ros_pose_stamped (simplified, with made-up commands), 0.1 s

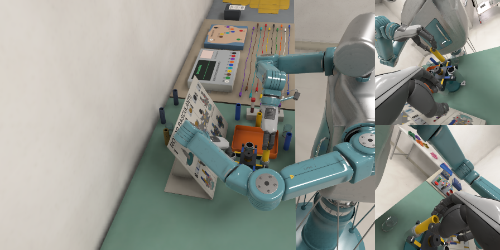R 336 110 199, 1 7 -100, 4 100 7, 16, tips 16 32 124, 24 63 125, 6 62 126. L 495 187 152, -2 -3 -100, 67 74 -4, 37, tips 15 -21 124, 24 -73 125, 6 -73 125. Base. Camera 376 916 1020, 22 -70 -68, -97 -25 -6
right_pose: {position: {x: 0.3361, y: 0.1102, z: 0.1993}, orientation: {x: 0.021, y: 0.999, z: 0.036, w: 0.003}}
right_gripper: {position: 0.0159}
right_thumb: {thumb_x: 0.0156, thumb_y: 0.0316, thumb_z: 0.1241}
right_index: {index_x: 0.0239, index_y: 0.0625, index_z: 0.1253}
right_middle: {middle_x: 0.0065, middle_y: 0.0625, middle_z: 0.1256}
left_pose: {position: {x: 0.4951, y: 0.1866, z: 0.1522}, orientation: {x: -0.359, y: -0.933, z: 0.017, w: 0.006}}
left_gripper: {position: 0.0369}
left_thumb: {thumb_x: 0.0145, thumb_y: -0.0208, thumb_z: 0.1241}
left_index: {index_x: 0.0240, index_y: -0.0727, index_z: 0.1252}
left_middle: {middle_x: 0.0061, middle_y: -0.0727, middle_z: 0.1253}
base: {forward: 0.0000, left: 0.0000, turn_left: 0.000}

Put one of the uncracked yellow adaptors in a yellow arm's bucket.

right_pose: {position: {x: 0.3360, y: 0.1102, z: 0.1927}, orientation: {x: 0.021, y: 0.999, z: 0.036, w: 0.003}}
right_gripper: {position: 0.0010}
right_thumb: {thumb_x: 0.0163, thumb_y: 0.0442, thumb_z: 0.1201}
right_index: {index_x: 0.0229, index_y: 0.0569, index_z: 0.1236}
right_middle: {middle_x: 0.0062, middle_y: 0.0558, middle_z: 0.1232}
left_thumb: {thumb_x: 0.0147, thumb_y: -0.0213, thumb_z: 0.1242}
left_index: {index_x: 0.0239, index_y: -0.0719, index_z: 0.1252}
left_middle: {middle_x: 0.0061, middle_y: -0.0723, middle_z: 0.1252}
